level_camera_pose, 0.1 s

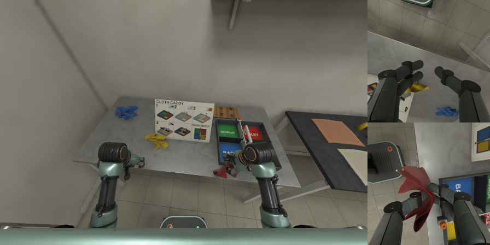R 227 617 251, -16 97 20, 17 -17 97, 0, tips 0 -9 145, 12 7 146, -12 9 145. L -247 624 255, 0 98 20, -98 4 -17, 20, tips 0 19 146, 12 -18 146, -12 -18 146. Base. Head 0 49. Camera 1610, 0 75 66, 100 0 0
R557654313484597520517483597000t500500500i500500500m500500500 L438656314500598520402504483020t500500500i500500500m500500500 B500500500 E500500

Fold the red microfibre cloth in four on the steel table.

Rt500504498i500496499m500498499 L439656314 B500440507
